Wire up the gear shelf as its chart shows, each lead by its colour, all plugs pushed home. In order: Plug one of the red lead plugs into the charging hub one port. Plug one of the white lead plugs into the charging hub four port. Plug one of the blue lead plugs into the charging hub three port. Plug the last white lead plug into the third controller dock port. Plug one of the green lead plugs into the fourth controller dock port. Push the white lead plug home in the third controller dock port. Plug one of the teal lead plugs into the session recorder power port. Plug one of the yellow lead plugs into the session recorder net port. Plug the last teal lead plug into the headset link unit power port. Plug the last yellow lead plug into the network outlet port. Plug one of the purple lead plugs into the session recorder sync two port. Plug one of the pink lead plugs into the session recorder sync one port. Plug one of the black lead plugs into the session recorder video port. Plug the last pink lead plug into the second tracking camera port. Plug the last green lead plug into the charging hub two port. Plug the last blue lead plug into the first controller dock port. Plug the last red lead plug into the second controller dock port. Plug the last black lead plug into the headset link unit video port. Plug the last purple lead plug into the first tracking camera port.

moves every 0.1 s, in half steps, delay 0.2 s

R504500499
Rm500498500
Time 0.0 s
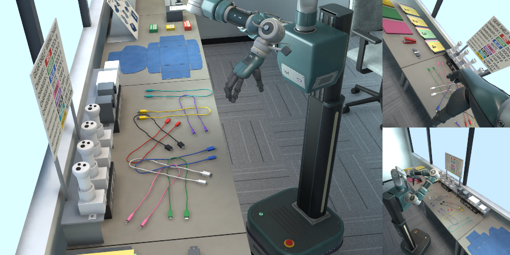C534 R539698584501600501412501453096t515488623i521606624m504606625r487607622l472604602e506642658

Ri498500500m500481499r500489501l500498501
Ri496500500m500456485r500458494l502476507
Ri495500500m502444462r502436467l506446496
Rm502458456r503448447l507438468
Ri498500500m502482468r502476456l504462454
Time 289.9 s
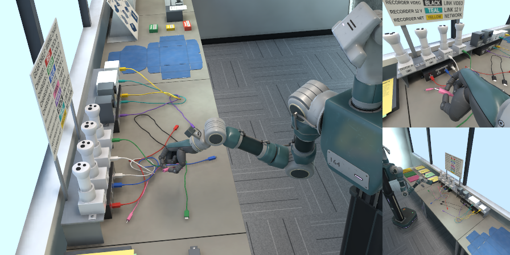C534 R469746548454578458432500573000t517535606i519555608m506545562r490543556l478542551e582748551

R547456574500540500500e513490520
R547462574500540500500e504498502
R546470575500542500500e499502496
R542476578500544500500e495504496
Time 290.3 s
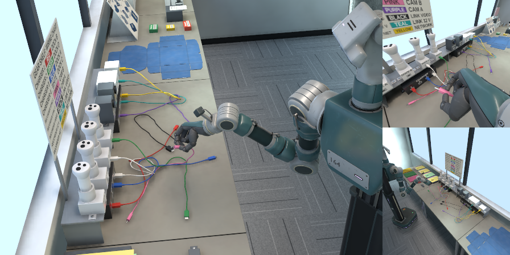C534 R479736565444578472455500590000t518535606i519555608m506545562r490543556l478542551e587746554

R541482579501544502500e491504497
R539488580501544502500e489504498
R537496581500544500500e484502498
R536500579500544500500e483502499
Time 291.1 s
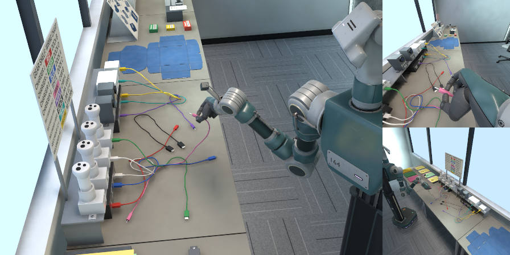C534 R496730601437577511518500598000t518535606i519555608m506545562r490543556l478542551e583748552

R540516582502542499500
R543516582500542500500e480494513
R546516583501540502500e483492518
R548518583503538501500e483492518
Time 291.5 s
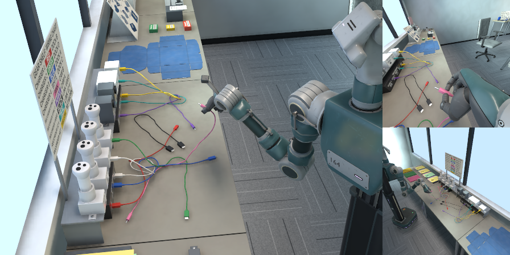C534 R504733620443576530547500588000t518535606i519555608m506545562r490543556l478542551e578748551

R548518583503538501500e480492521
R550516582503538501500e481488525
R551516584503536501500e480486528
R554518584503536501500e480484531
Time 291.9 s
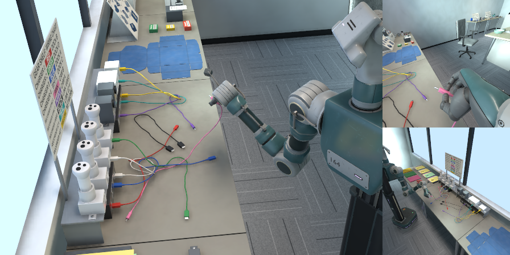C534 R515737639453576546570500571000t518535606i519555608m506545562r490543556l478542551e575747555

R556518583504536502500t502517490i504483488e479480533
R556516583504534502500e478476539
R555516579503532501500e479474541
R549514570503528501500e479472541
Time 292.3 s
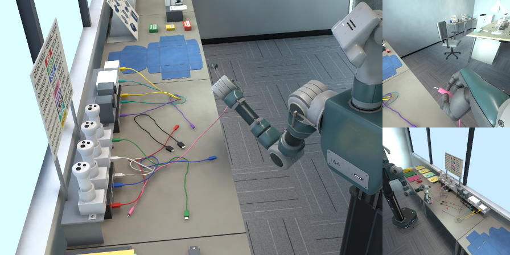C534 R526741658467574558587500550000t518535606i519555608m506545562r490543556l478542551e571743561

R541510557503524501500e481472537
R531508542503518501500e485476532
R519504525500512500500
R509500511500506500500t501513493i503486491
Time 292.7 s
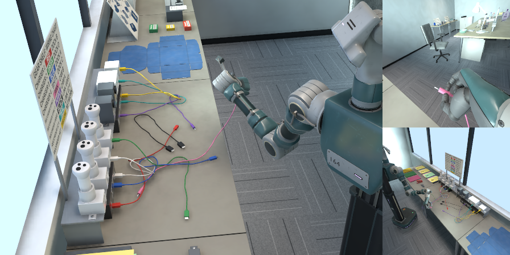C534 R537744674479573565595500531000t518535606i519555608m506545562r490543556l478542551e567738569

Rt500508496i502490494m500500499r500501499
Rt500507497i502492495
hold
Rm500500501
